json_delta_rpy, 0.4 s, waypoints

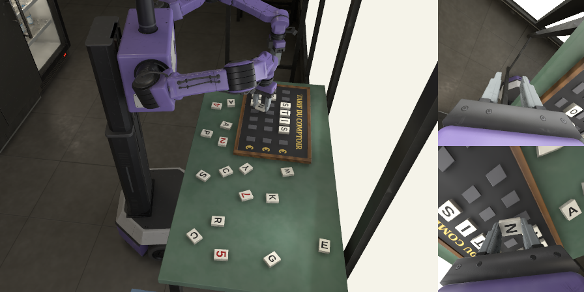R 481 -9 879, -1 0 -100, -84 55 0, 42. L 588 324 884, 0 0 -100, 20 -98 0, 41. Base. Camera 236 -1225 1896, 4 70 -72, 100 -5 1

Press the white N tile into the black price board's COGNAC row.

{"right": {"position": {"x": 39.4, "y": 1.2, "z": -16.5}, "rotation": {"roll": 0.1, "pitch": -0.4, "yaw": 20.8}, "grip": 0.34}, "left": {"position": {"x": -0.2, "y": 0.1, "z": -0.5}}}
